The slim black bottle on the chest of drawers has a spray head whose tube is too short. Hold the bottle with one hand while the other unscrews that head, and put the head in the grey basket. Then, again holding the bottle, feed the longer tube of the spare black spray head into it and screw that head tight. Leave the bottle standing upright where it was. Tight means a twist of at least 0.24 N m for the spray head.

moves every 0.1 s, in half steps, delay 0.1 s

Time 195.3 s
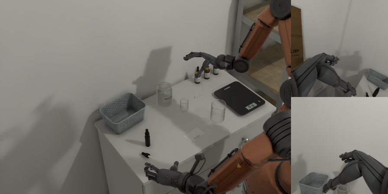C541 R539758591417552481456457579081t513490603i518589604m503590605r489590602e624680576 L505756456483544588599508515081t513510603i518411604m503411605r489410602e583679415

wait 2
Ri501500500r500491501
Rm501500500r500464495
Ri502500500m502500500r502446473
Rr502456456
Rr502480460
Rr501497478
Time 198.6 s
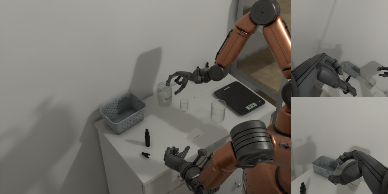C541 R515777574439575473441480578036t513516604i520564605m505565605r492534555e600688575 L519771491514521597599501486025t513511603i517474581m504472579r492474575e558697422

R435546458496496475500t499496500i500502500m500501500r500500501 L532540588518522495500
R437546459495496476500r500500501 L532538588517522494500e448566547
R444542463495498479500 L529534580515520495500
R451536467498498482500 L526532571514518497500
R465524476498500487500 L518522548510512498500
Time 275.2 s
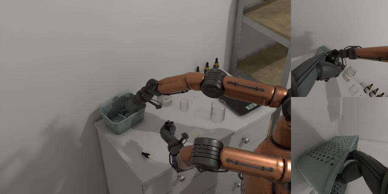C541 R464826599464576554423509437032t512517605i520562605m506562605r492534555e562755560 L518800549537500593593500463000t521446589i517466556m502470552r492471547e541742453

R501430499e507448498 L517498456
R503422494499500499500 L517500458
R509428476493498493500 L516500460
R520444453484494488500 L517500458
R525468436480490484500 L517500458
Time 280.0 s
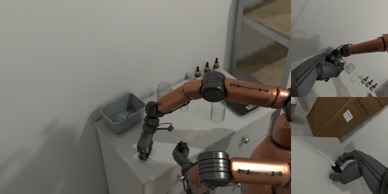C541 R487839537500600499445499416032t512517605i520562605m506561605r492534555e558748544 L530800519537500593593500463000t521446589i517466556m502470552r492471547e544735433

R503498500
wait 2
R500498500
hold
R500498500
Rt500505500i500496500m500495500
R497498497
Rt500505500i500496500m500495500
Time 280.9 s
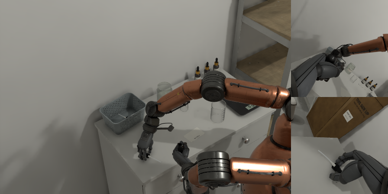C541 R487838537500600499445499416028t512519605i520560605m506559605r492534555e558748544 L530800519537500593593500463000t521446589i517466556m502470552r492471547e544735433

R497500497t500505500i500496500m500495500
Rt500504500i500496500m500495500
Rt500504500i500496500m500495500
Rt500505500i500496500m500495500
Rt500501500i500499500m500499500
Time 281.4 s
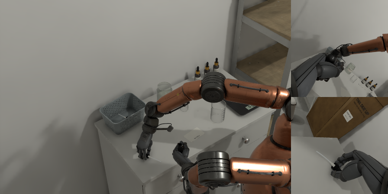C541 R487838536500600500445499416016t513525605i520554605m506553605r492534555e558748544 L530800519537500593593500463000t521446589i517466556m502470552r492471547e544735433

Rt501507497i500498499m500497498
Rt501515495i499495498m499494497r500500498
Rt502519493i499492497m499492496
Rr500500497
Rm500491496
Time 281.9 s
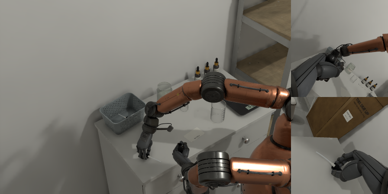C541 R487838536500600499445499416013t513527604i520554605m505552605r492534553e558748544 L530800519537500593593500463000t521446589i517466556m502470552r492471547e544735433

Ri499492498r500500498
Rr500500498
hold
Rt501516494r500500498
R501496501
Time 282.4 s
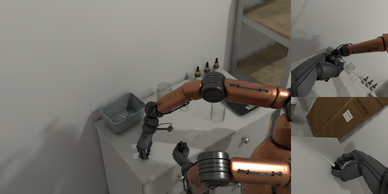C541 R487838536500600499445499416013t513527604i520553605m506552605r492534550e558748544 L530800519537500593593500463000t521446589i517466556m502470552r492471547e544735433

R501478501500498503500r500500498
R503456500500496508500
R503430497499492513500
R501412499498490517500r500501499
R504402501498488520500
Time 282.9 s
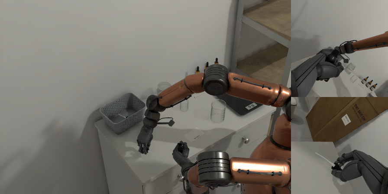C541 R487824536490599499450494414013t513527604i520553605m506552605r492534548e561736545 L530800519537500593593500463000t521446589i517466556m502470552r492471547e544735433

R507398501496486521500
R514400500495484526500
R521410501497482530500r499501499
R527424503497482533500
R530438503495482531500
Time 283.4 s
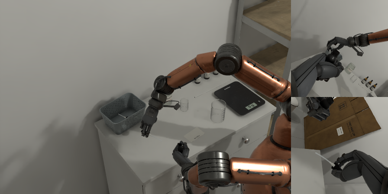C541 R490798536465593492467480408013t513527604i520553605m506552605r491536547e573716551 L530800519537500593593500463000t521446589i517466556m502470552r492471547e544735433

R530446503495480531500
R530450503495480531500
R533450503495480531500
R531450505497480533500 L500498503
R530452503497482533500 L495498517
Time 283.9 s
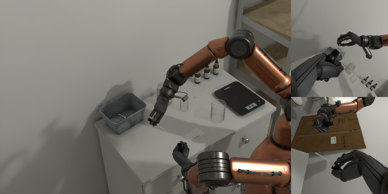C541 R497785537443580482490471405013t513527604i520553605m506552605r491536547e582709559 L530800519537500593593500463000t521446589i517466556m502470552r492471547e544735433

R530452503495482531500 L487500534
R531452505495480531500 L484500540
R530452503497480533500 L484500540
R530454503497482533500 L484498540
R530454503495480531500 L484498540
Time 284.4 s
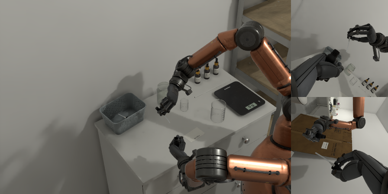C541 R506769538424556466519469407013t513527604i520553605m506552605r491536547e593704565 L526799530537500593593500463000t521446589i517466556m502470552r492471547e542737440

R524462504495480531500 L486500541
R519476504497482533500 L484500540
R511488502497482533500 L484498540
R509500503497480530500 L484498540
R504508501495480531500 L483500542
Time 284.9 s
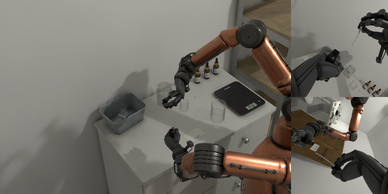C541 R511763538419530450544476413013t513527604i520553605m506552605r491536547e593706570 L521799541537500593593500463000t521446589i517466556m502470552r492471547e541740447

R500514503497482533500 L484500540
R500518503497482533500 L487498534
R500516500497482530500 L491498527
R500510500498488517500 L495500514
R500502500500496506500 L499500504
